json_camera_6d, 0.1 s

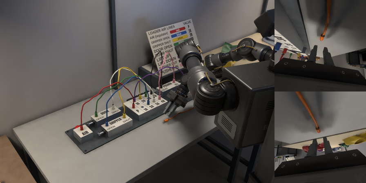R 587 -58 1893, 55 37 75, -62 -41 67, 21. L 166 119 1603, -56 83 0, 61 42 -67, 21. Base. Camera 1002, 0 -85 -53
{"right": {"position": [0.587, -0.058, 1.893], "rotation": [-0.556, 0.831, -0.002, -0.620, -0.414, 0.666], "gripper": 0.021}, "left": {"position": [0.166, 0.119, 1.603], "rotation": [0.558, 0.374, 0.741, 0.613, 0.416, -0.672], "gripper": 0.021}, "base": [0.000, 0.000, 0.000]}

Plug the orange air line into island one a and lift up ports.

{"right": {"position": [0.587, -0.037, 1.905], "rotation": [-0.549, 0.836, -0.010, -0.634, -0.408, 0.657], "gripper": 0.021}, "left": {"position": [0.167, 0.140, 1.617], "rotation": [0.552, 0.371, 0.747, 0.623, 0.412, -0.665], "gripper": 0.021}, "base": [0.000, 0.000, 0.000]}
